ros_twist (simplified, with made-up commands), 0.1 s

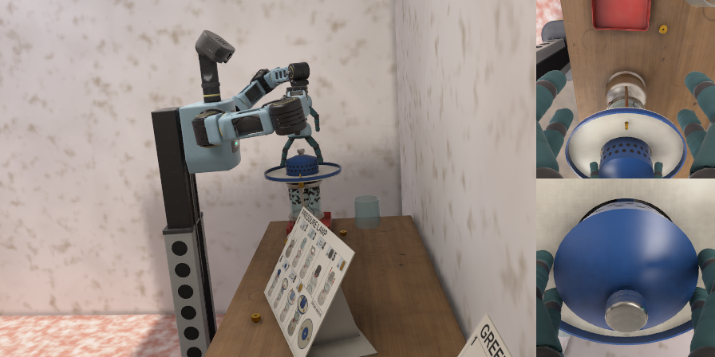R 349 -52 1110, 0 0 -100, -100 9 0, 112, tips 18 -66 131, 19 66 131, -19 66 131, -19 -65 131. L 366 177 1191, 0 0 -100, 100 -9 0, 95, tips 18 56 132, 19 -55 131, -19 -56 131, -19 56 131. Base. Camera 342 -1699 1414, -7 97 -21, 99 5 -9

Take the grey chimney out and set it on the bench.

right_twist: {linear: {x: 0.000, y: 0.000, z: 0.000}, angular: {x: 0.00, y: 0.00, z: 0.00}}
right_gripper: {position: 0.112}
right_thumb: {thumb_x: 0.000, thumb_y: 0.025, thumb_z: 0.000}
right_index: {index_x: 0.000, index_y: -0.025, index_z: 0.000}
right_middle: {middle_x: 0.000, middle_y: -0.030, middle_z: -0.002}
right_ring: {ring_x: 0.000, ring_y: 0.030, ring_z: -0.002}
left_twist: {linear: {x: 0.000, y: 0.000, z: 0.000}, angular: {x: 0.00, y: 0.00, z: 0.00}}
left_gripper: {position: 0.095}
left_thumb: {thumb_x: 0.000, thumb_y: 0.000, thumb_z: 0.000}
left_index: {index_x: 0.000, index_y: 0.000, index_z: 0.000}
left_middle: {middle_x: 0.000, middle_y: 0.000, middle_z: 0.000}
left_ring: {ring_x: 0.000, ring_y: 0.000, ring_z: 0.000}
cmd_vel: {linear: {x: 0.000, y: 0.000}, angular: {z: 0.00}}
